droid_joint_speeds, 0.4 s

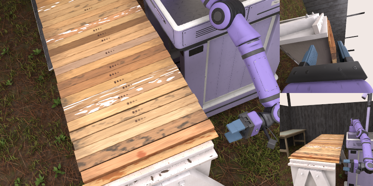R joints -100 101 -25 23 118 -89 31, 351 752 292, 100 0 0, 0 0 100, 60. Camera 700 1131 1281, -9 -57 -82, -93 35 -14

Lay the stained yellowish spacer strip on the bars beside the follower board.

[0.01, -0.14, 0.00, 0.28, -0.04, 0.12, 0.11, 0.62]
